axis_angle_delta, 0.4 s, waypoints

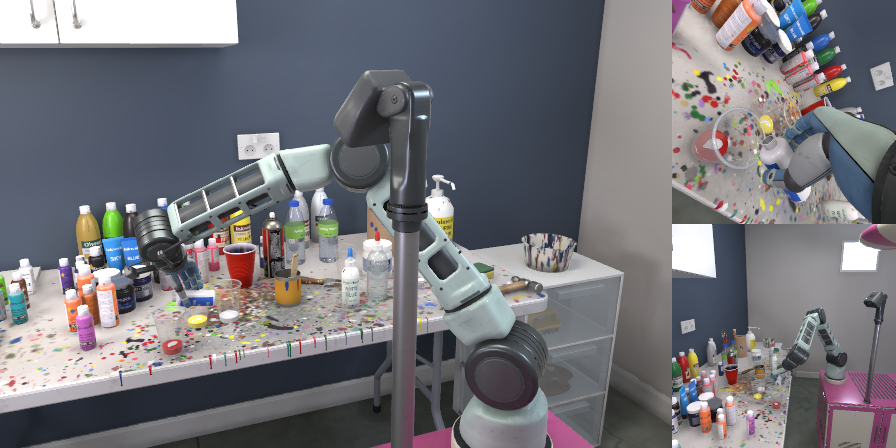R 682 474 865, -1 -29 -96, 100 -5 1, 27, tips 13 15 105, 18 55 105, 3 56 105, -11 55 102, -24 50 91. Camera -503 531 1358, 91 -32 -28, -33 -94 -1

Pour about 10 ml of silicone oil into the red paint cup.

position: -0.1 0.1 0.0; rotation: -1.00 0.08 0.02 4.8; gripper: 1.2; thumb: 0.1 1.8 -0.4; index: 0.0 -0.9 -0.2; middle: 0.0 -0.6 -0.2; ring: 0.0 -0.3 -0.1; little: 0.0 -0.1 0.0
